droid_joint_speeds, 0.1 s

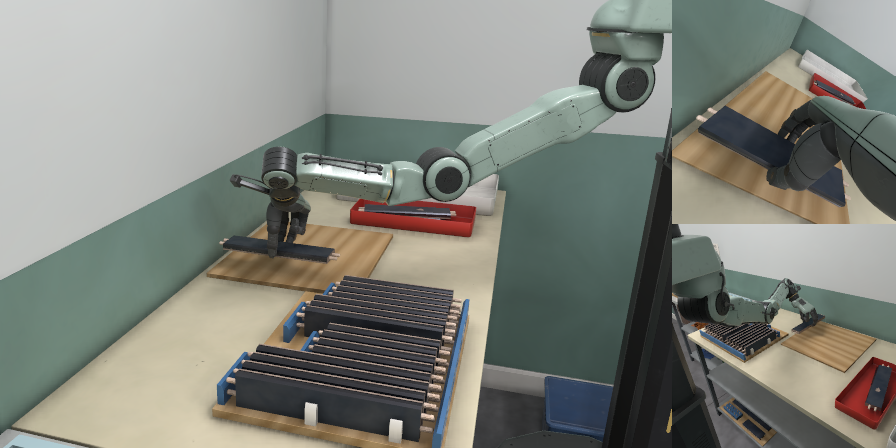R joints -18 56 43 -40 -106 109, 785 79 905, 15 -5 -99, -12 -99 3, 55, tips 20 18 149, 30 92 150, 8 91 150, -13 50 71. Torso joints 589. Base. Camera 416 1432 1443, 16 -93 -33, -98 -18 2

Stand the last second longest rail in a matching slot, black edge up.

[0.00, 0.01, -0.03, 0.00, 0.01, 0.01, 0.65, 0.000, 0.000, 0.000, 0.000, 0.000, 0.000, 0.000, 0.000, 0.000, 0.000, 0.000, 0.000, 0.102, 0.000, 0.000, 0.00]
